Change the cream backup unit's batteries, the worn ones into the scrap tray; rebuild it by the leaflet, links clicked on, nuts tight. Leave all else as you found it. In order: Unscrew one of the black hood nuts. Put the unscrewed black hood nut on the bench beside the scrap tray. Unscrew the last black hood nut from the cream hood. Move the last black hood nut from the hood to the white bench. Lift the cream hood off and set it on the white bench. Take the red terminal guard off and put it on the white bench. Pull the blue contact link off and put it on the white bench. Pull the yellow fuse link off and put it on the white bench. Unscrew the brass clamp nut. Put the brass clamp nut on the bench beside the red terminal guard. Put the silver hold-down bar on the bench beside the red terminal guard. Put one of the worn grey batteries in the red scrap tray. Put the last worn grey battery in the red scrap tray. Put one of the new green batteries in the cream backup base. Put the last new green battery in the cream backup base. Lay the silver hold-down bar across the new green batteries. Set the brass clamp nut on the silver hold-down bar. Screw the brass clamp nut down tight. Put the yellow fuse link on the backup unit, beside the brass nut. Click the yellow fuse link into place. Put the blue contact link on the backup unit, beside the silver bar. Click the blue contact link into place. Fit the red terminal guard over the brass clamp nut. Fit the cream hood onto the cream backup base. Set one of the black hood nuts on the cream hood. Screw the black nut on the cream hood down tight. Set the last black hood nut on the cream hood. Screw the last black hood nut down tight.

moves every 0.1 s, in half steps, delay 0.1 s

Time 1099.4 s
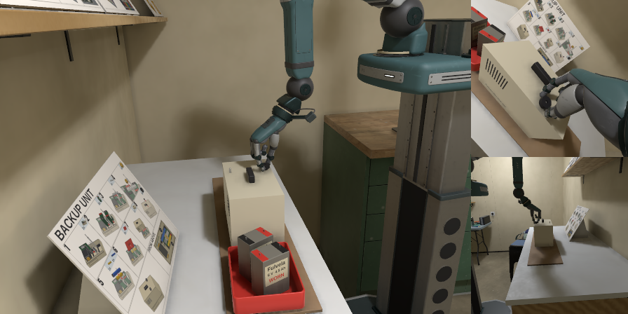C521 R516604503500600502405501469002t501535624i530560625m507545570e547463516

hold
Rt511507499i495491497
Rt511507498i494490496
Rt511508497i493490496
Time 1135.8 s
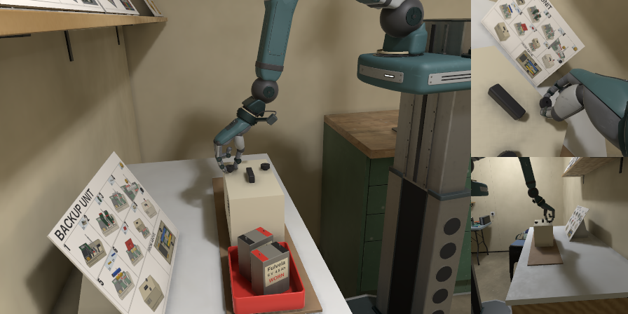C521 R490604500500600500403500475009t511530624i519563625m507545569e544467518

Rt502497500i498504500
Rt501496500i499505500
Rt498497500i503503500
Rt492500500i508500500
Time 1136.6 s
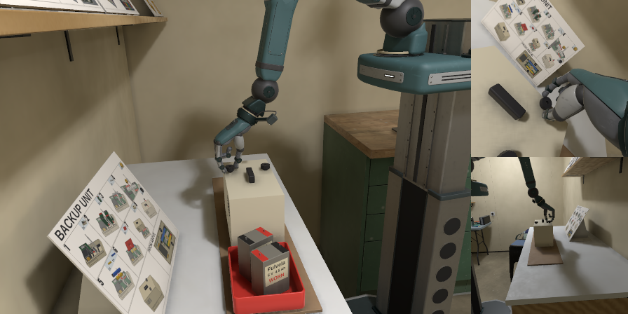C521 R490604500500600500403500475011t502529625i528564626m507545569e544467518

Rt509512498i495488497
Rt510512499i493488497
Rt510507500i494491498
Rt510507499i494492497
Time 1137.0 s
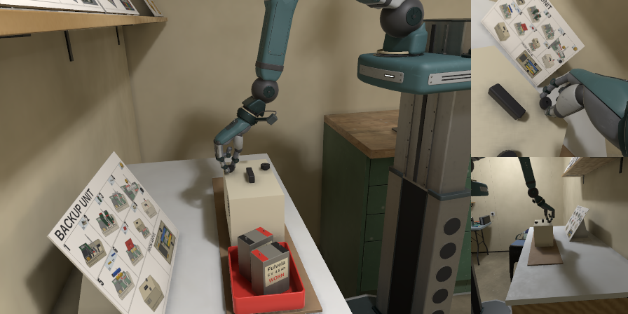C521 R490603500500600500403500475000t502536624i528558625m507545569e544467518

Rt511508498
Rt512509497i495492496
Rt512510497i494491496
Rt512510497
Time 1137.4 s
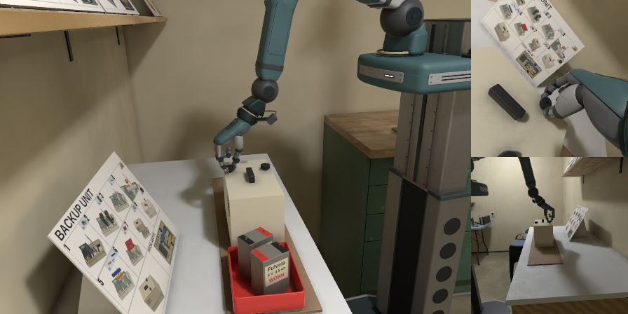C521 R490603500500600500403500475004t505533624i525560626m507545569e544467518

Rt512512496i495489496
hold
Rt509514496i498488496
Rt503499500i498503500
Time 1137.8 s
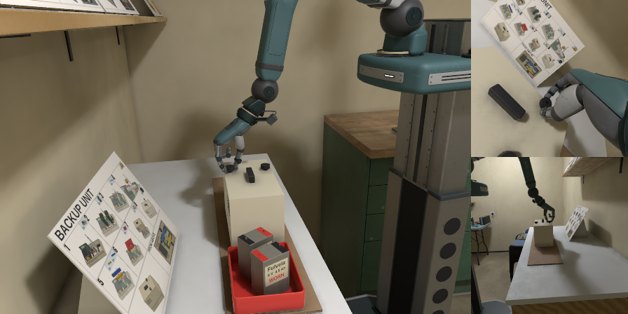C521 R490603500500600500403500475009t512530625i517563625m507545569e544467518

Rt502496500i499505500
Rt500496500i501504500
Rt494498500i505502500
Rt489502500i511498500
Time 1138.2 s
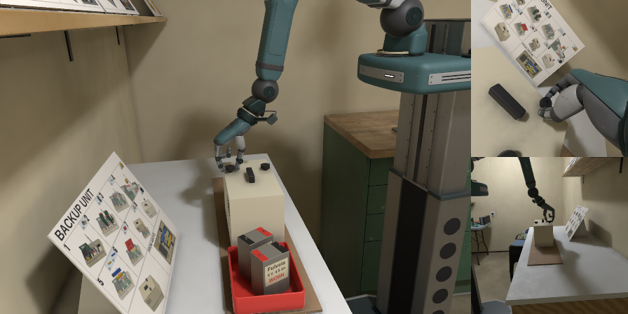C521 R490604500500600500403500475015t514526625i516567625m507545569e544467518

Rt486506500i513494500
Rt490508499i510492499
Rt498509499i503491499
Rt506512499i496489498
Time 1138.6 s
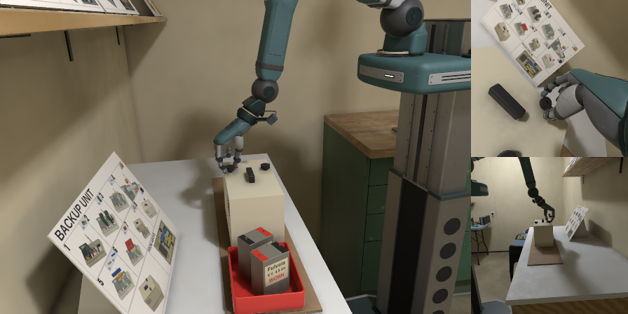C521 R490604500500600500403500475008t500530625i530563625m507545569e544467518

Rt510513499i493488497
Rt511508499i494491497
hold
Rt511507498i495491496
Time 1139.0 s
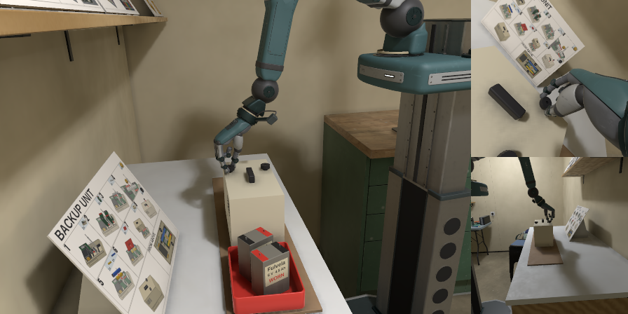C521 R490603500500600500403500475001t502536625i528558625m507545569e544467518

Rt512508498i494491496
Rt512509497i493491496
Rt512510497i493491496
Rt512511497
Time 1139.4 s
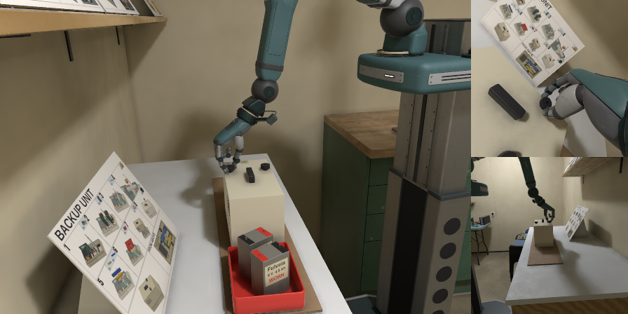C521 R490604500500600500403500475006t505532624i524561626m507545569e544467518

Rt511513496i496489496
Rt510514496
Rt504500500i497501500
Rt503497500i499504500
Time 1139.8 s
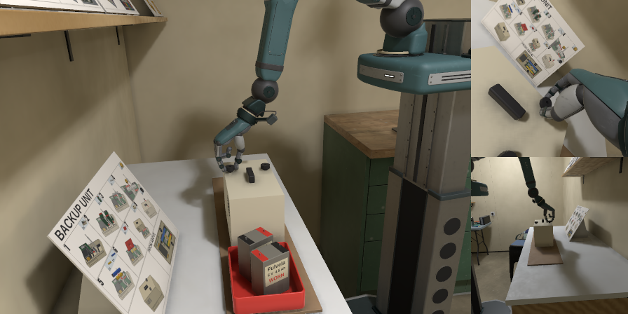C521 R490604500500600500403500475010t512529625i516564626m507545569e544467518

Rt502496499
Rt497498499i503502499
Rt490501500i509499500
Rt486505500i513496500
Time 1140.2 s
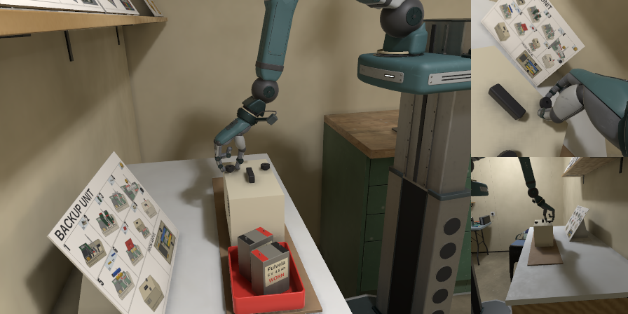C521 R490604500500600500403500475015t514526624i516568625m507545569e544467518

Rt487507500i512493500
Rt495508500i506492500
Rt503511499i498490498
Rt510513499i494488497
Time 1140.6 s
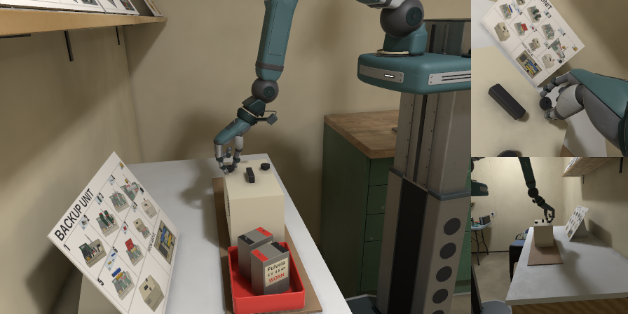C521 R490604500500600500403500475006t499532624i530561625m507545569e544467518

Rt512509500i494490497
Rt511508499
Rt511508498i494491496
Rt511509498i494491496
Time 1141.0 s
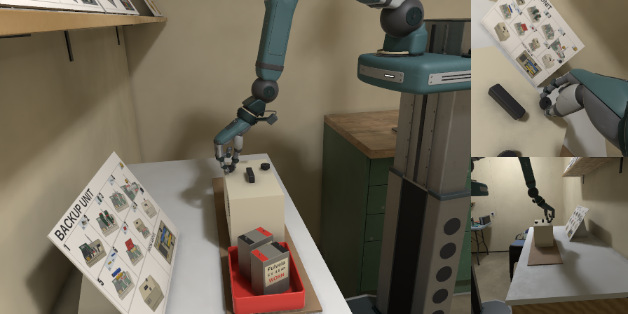C521 R490603500500600500403500475002t503534625i528559626m507545569e544467518

Rt512509498i494491496
Rt512510497i494490496
Rt513511496i494490496
Ri495488496
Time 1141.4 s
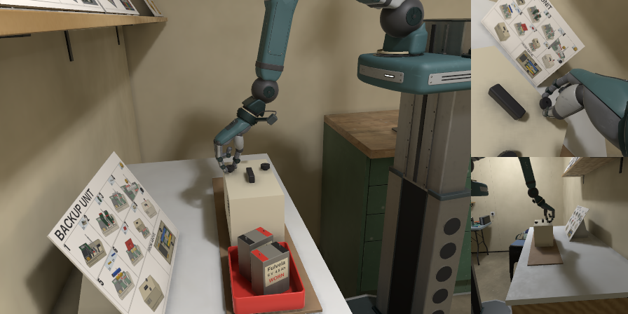C521 R490604500500600500403500475007t506532625i523562626m507545569e544467518

Rt511513496i497487496
Rt503500500i497500500
Rt502498500i499503500
Rt500496499i499504499
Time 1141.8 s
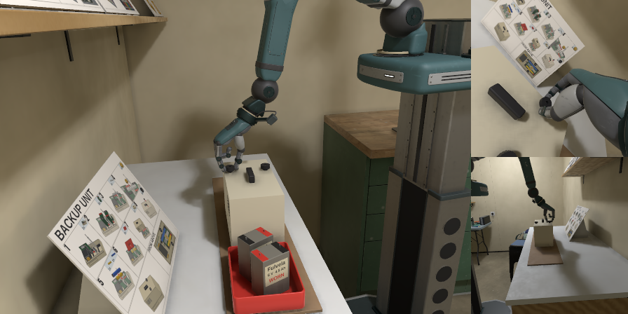C521 R490604500500600500403500475010t514529625i516564626m507545569e544467518

Rt499497499i502503499
Rt493499500i507501500
Rt488503500i512497500
Rt486507500i513494500
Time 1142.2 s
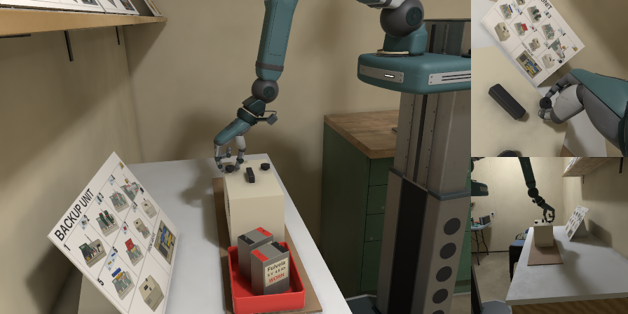C521 R490604500500600500403500475016t512526624i518568625m507545569e544467518

Rt491508500i508493500
Rt500510500i501491499
Rt508512499i495488497
Rt510513498i493487496
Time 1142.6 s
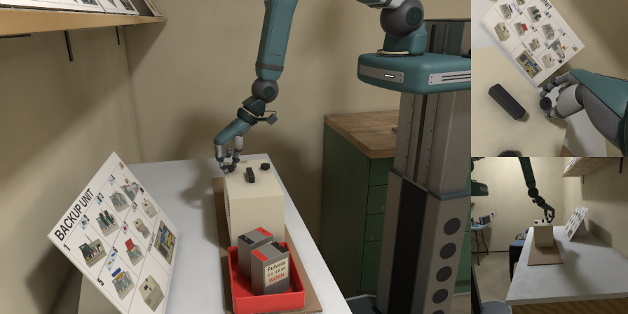C521 R490604500500600500403500475004t500534624i530560625m507545569e544467518

Rt511507499i495491497
Ri495492497
Rt511507499i494492497
Rt511508498
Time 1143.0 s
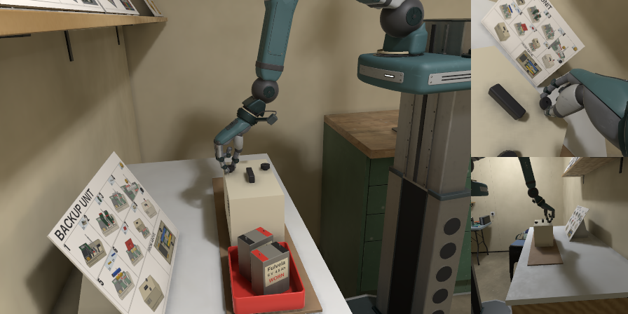C521 R490604500500600500403500475002t503535624i527558625m507545569e544467518

Rt511509497i494491496
Rt512511496i495490496
Ri495490496
Rt510513496i496489496
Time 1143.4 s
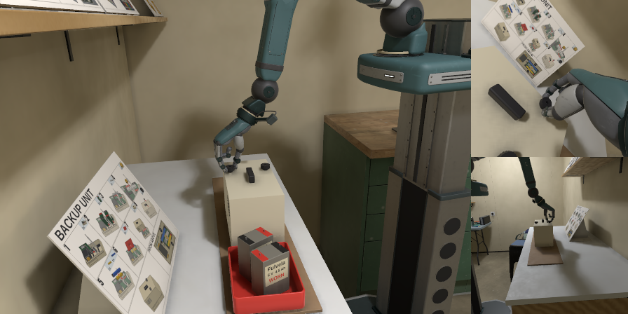C521 R490604500500600500403500475007t508531625i521562626m507545569e544467518

hold
Rt503499500i498502500
Rt501496500i499505500
Rt500496500i500505500
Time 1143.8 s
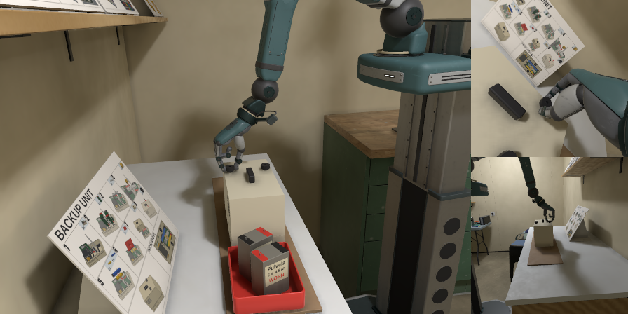C521 R490604500500600500403500475010t514529625i515564625m507545569e544467518

Rt496497500i505503500
Rt490501500i511499500
Rt486505500i514494500
Rt488507500i511493500
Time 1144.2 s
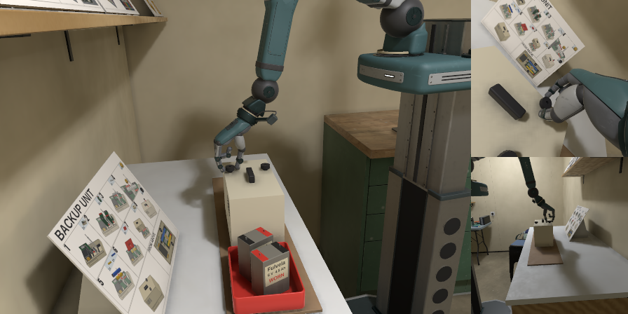C521 R490604500500600500403500475016t510526625i520568626m507545569e544467518

Rt496509499i504492499
Rt505512499i497489498
Rt510513498i493487496
Rt511508499i494491497
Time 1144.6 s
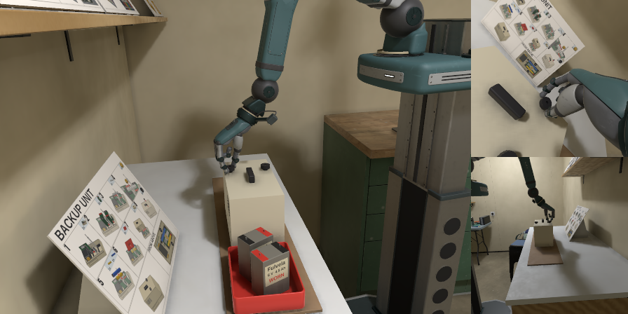C521 R490604500500600500403500475001t501535624i530558625m507545569e544467518

hold
Rt511507499i495492497
Rt511508498i494492497
Rt512509497i494492496
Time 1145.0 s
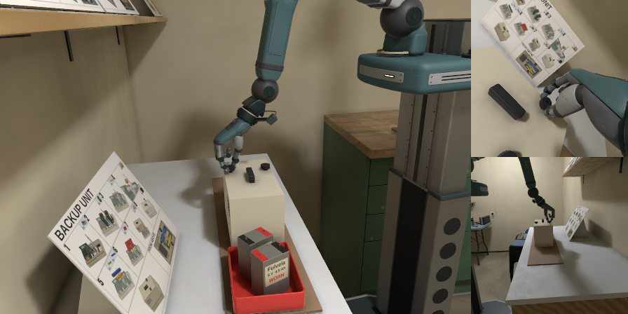C521 R490604500500600500403500475002t503534625i527559625m507545569e544467518

Rt512510497i494491496
Rt512511496i495490496
Rt511512496i496489496
Rt510513496i497488496
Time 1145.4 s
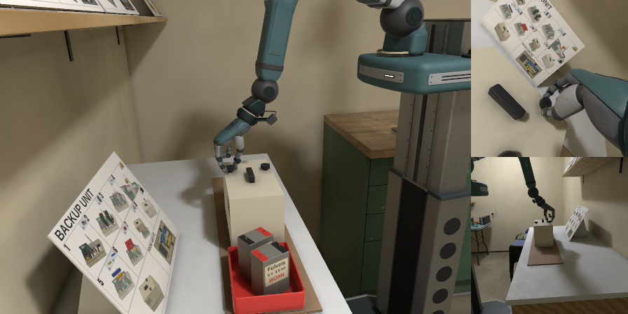C521 R490604500500600500403500475008t509530625i520563625m507545569e544467518

Rt504500500i497501500
Rt502497500i498504500
Rt501496500i500505500
Rt498497500i503503500
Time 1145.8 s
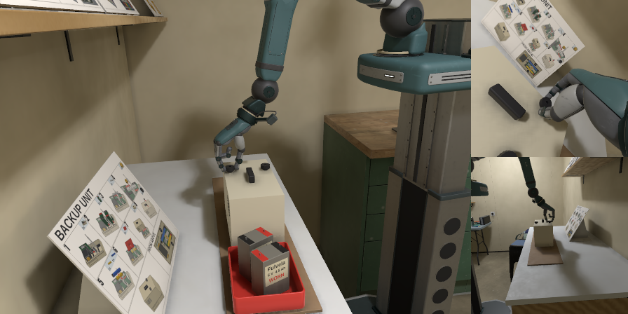C521 R490604500500600500403500475012t514528625i515566626m507545569e544467518

Rt492500500i509500500
Rt487504500i513496500
Rt486507500i512493500
Rt492508499i506492499
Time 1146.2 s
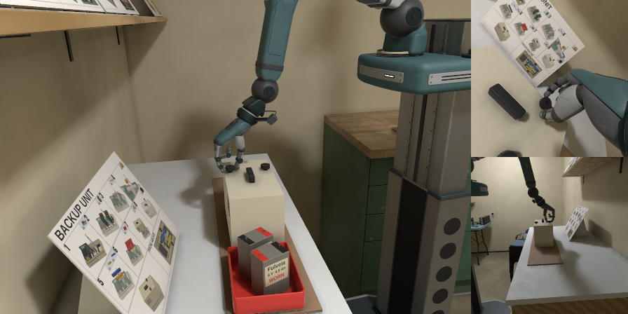C521 R490604500500600500403500475014t507526625i524567626m507545569e544467518

Rt501510499i499491498
Rt509513498i494488497
Rt511512498i494488497
Rt511507499i495491497
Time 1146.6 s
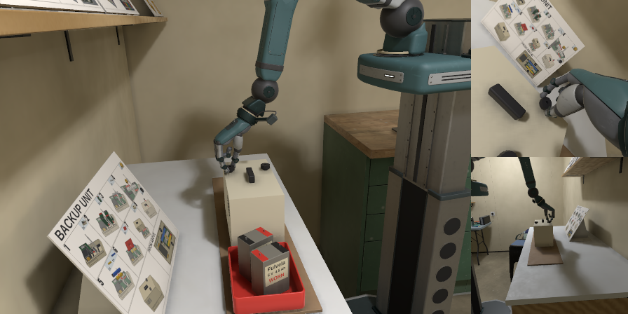C521 R490604500500600500403500475001t501536624i528558625m507545569e544467518

Rt511507499i495491497
Rt511508498i494491496
Rt512509498i494491496
Rt512510497i494491496
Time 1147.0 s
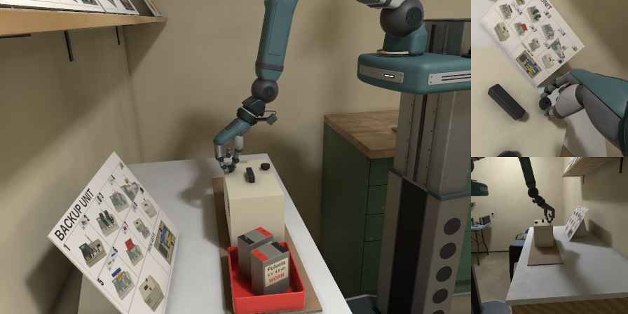C521 R490603500500600500403500475003t503534624i526559625m507545569e544467518

Rt513511497i495490496
Rt512512496i495489496
Rt511513496
Rt510514496i498488496
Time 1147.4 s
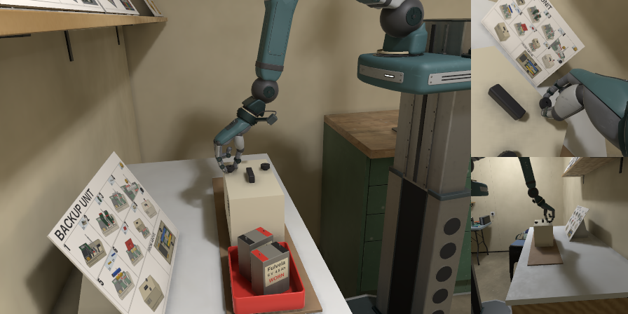C521 R490604500500600500403500475009t509530625i519563626m507545569e544467518

Rt504499500i498502500
Rt503496500i499505500
Rt501496500i501504500
Rt495499500i506502500
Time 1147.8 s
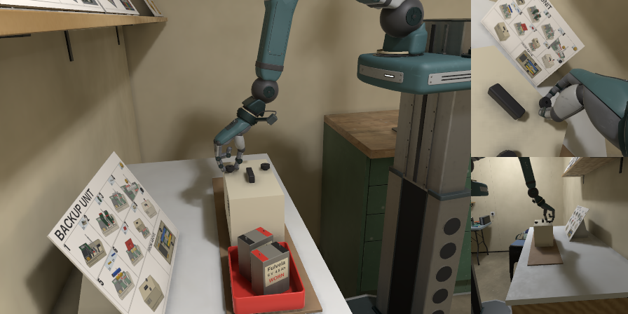C521 R490604500500600500403500475013t514527625i515566626m507545569e544467518

Rt488503500i511498500
Rt485507500i513494500
Rt490508499i510492499
Rt498509499i502491499
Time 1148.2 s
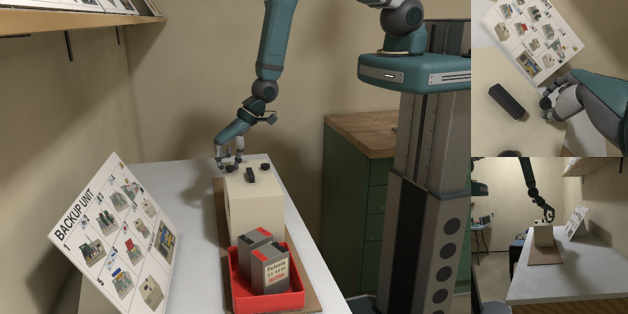C521 R490604500500600500403500475012t503528625i526566626m507545569e544467518

Rt507511499i496489498
Rt510512499i493487497
Rt511508499i494491497
Rt511508499
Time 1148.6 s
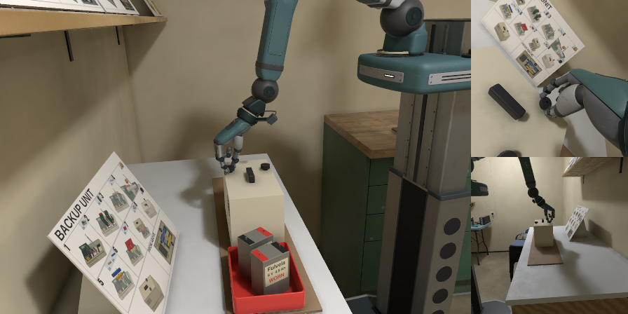C521 R490603500500600500403500475001t501535624i529558626m507545569e544467518

Rt512508498i495491496
Rt512509498i495491496
Rt513509497i494491496
Rt513510497i494490496
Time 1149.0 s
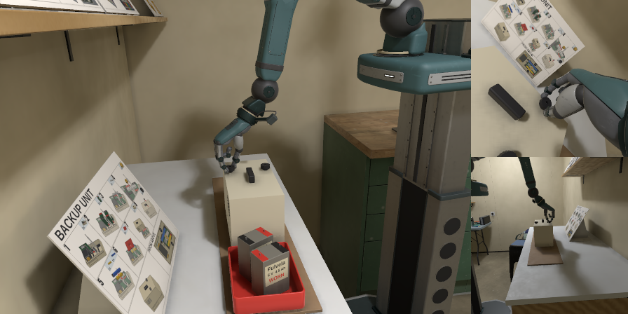C521 R490604500500600500403500475005t504533624i526560626m507545569e544467518

Ri494489496
Rt511513496
Ri497488496
Rt503500499i497501499
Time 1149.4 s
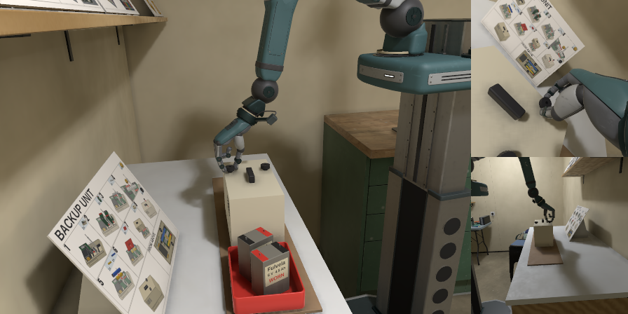C521 R490604500500600500403500475009t512530625i518563626m507545569e544467518

Rt501496500i499504500
Rt500496500i500504500
Rt496497500i504503500
Rt490501500i509500500
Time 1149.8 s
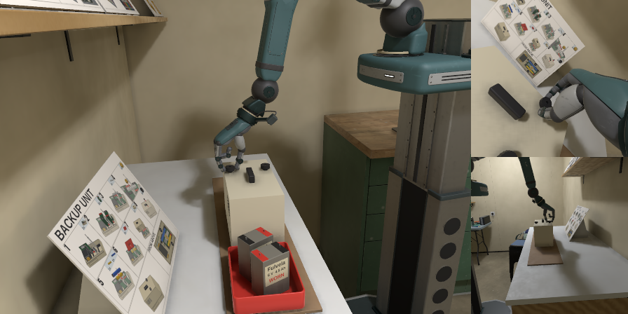C521 R490604500500600500403500475014t515527624i515567625m507545569e544467518

Rt486505500i513495500
Rt487507500i512493500
Rt495508499i506492499
Rt504511499i498490498
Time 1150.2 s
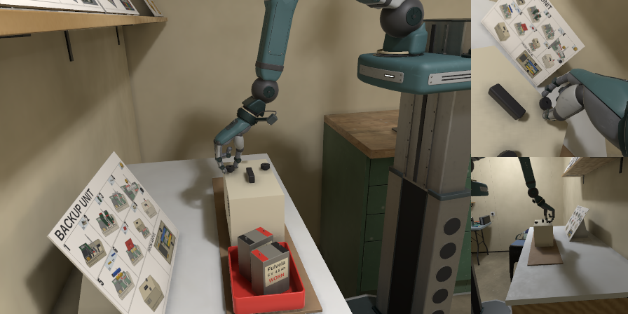C521 R490604500500600500403500475010t501529625i529564626m507545569e544467518

Rt510513499i494487497
Rt512508500i494490498
hold
Rt510507499i494492497
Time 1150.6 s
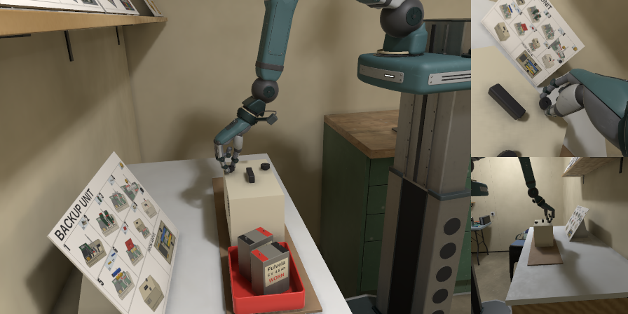C521 R490603500500600500403500475000t502536625i528557625m507545569e544467518

Rt511508498i494492496
Rt511509497i494492496
Rt511510496i494491495
Rt512511496i495490496
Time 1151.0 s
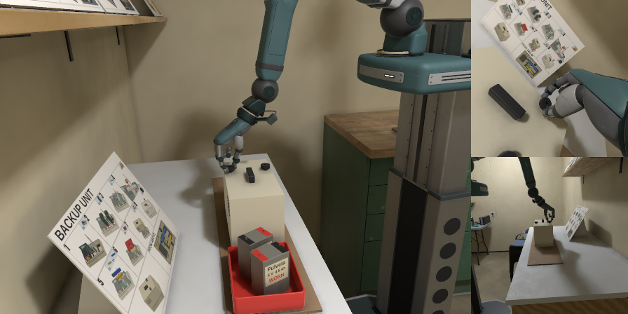C521 R490603500500600500403500475005t506532625i524560626m507545569e544467518

Rt511512496i495489496
Rt510513496
Rt504500500i497501500
Rt502498500i499503500
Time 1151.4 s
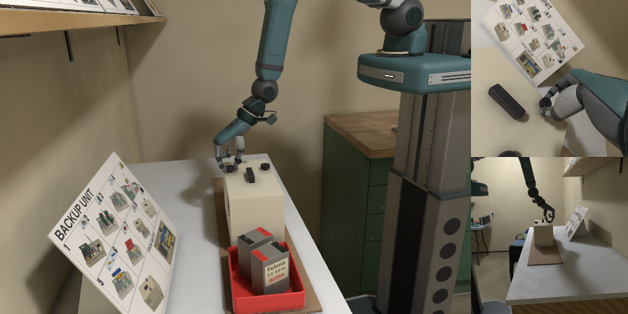C521 R490604500500600500403500475009t513530625i516563625m507545569e544467518

Rt501496500i500505500
Rt499497500i502504500
Rt493499500i507501500
Rt487503500i511497500
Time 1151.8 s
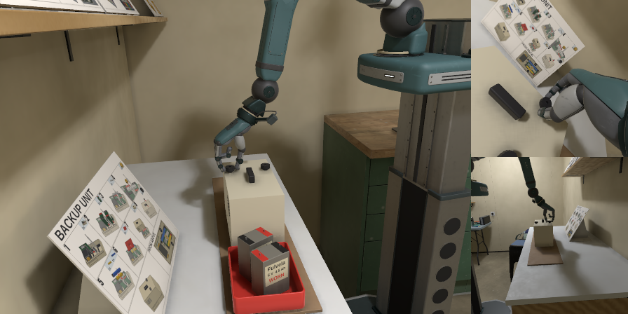C521 R490604500500600500403500475015t515526625i516568625m507545569e544467518

Rt486507500i513493500
Rt491508499i508492499
Rt500510499i501491499
Rt508512498i495489497
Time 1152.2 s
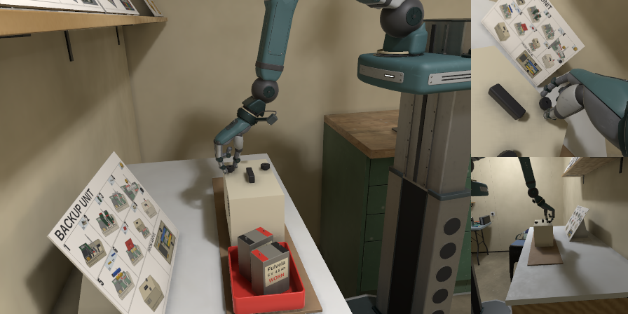C521 R490604500500600500403500475007t500531625i530562625m507545569e544467518

Rt510512498i493488496
Rt511507499i495491497
Ri495491497
Rt511507499i495492497
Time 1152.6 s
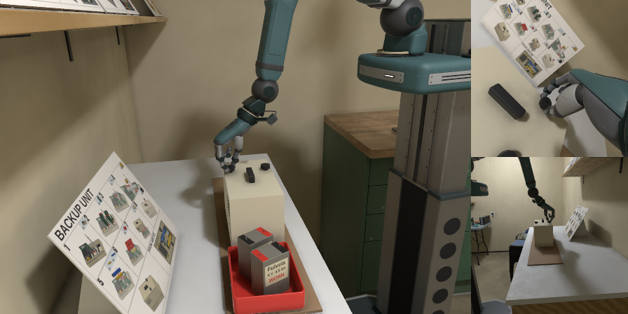C521 R490604500500600500403500475001t502536624i528558625m507545569e544467518

Rt512508498i494492496
Rt512509497i494491496
Rt512510497i494490496
Rt512511496i495489496
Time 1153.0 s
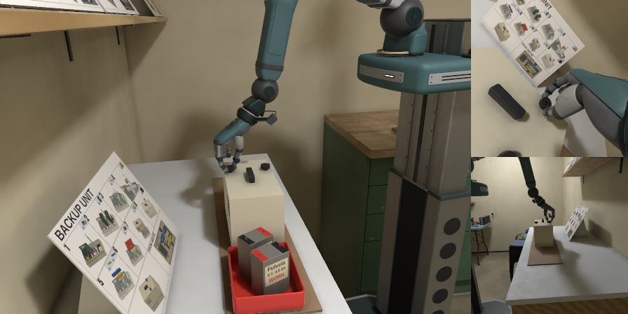C521 R490604500500600500403500475006t506532624i523561625m507545569e544467518

Rt511513496i496489496
hold
Rt504499500i498502500
Rt502496500i499505500
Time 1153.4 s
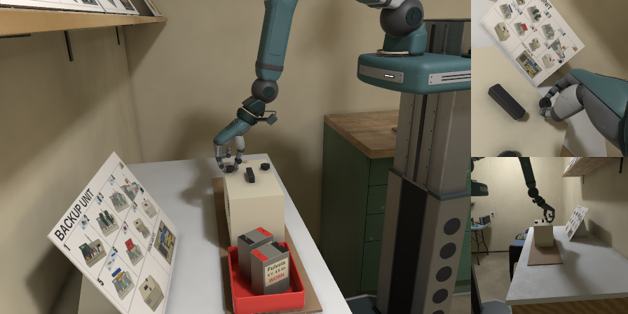C521 R490604500500600500403500475010t513529624i516563625m507545569e544467518

hold
Rt495498500i504502500
Rt489501500i510499500
Rt486505500i514495500
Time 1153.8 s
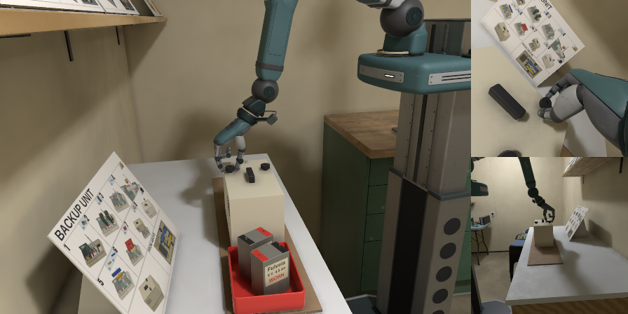C521 R490604500500600500403500475015t513526625i516568625m507545569e544467518

Rt488507500i511493500
Rt496509499i504492499
Rt505512499i497489498
Rt510513498i493487496
